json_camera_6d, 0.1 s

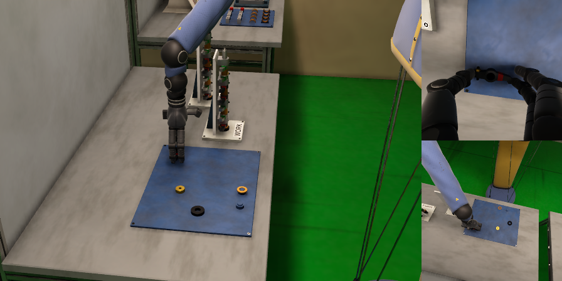R -115 29 1917, 0 86 51, -2 51 -86, 81, tips 0 -47 181, 15 57 178, -15 55 181. Base. Camera 1022, 0 -86 -51
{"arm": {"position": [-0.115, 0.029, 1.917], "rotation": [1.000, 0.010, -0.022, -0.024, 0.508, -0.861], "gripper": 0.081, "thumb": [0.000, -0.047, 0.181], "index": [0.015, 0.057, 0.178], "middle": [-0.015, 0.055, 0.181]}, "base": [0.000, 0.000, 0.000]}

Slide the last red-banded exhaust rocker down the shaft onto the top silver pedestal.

{"arm": {"position": [-0.115, 0.023, 1.913], "rotation": [1.000, 0.007, -0.023, -0.023, 0.509, -0.860], "gripper": 0.066, "thumb": [0.000, -0.040, 0.180], "index": [0.015, 0.057, 0.178], "middle": [-0.015, 0.046, 0.182]}, "base": [0.000, 0.000, 0.000]}
